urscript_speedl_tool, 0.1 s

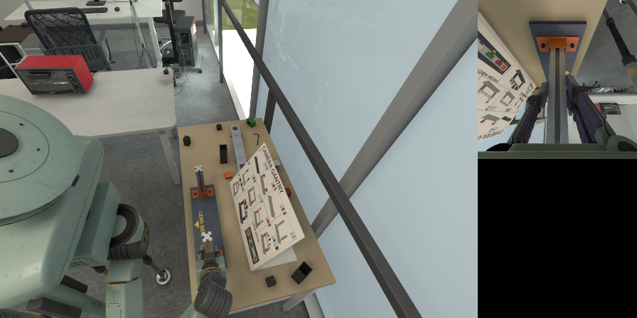R -72 796 262, -14 71 69, -98 0 -20, 29. Base. Camera 939, 3 76 65, 100 -4 0

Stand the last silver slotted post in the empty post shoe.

speedl(in_tool([0.019, 0.005, 0.016, 0.00, 0.00, 0.00]), a=5)
rq_move(211)
set_base([0.000, 0.000, 0.00])
